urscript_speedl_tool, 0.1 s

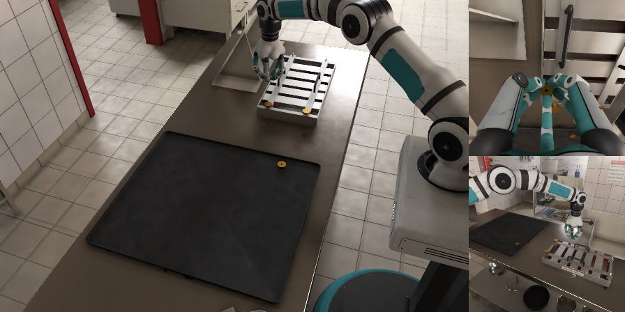R 93 826 1282, 0 100 0, 32 0 -95, 21, tips 0 -18 146, 17 -6 146, 11 15 146, -11 15 146, -18 -6 146. Base. Camera 933, -3 69 72, 100 4 0

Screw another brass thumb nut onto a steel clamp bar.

speedl(in_tool([0.004, -0.004, 0.002, 0.00, 0.00, 0.00]), a=5)
rq_move(245)
set_thumb([0.000, 0.000, 0.000])
set_index([0.000, 0.000, 0.000])
set_middle([0.000, 0.000, 0.000])
set_ring([0.000, 0.000, 0.000])
set_little([0.000, 0.000, 0.000])
set_base([-0.022, -0.191, 0.00])
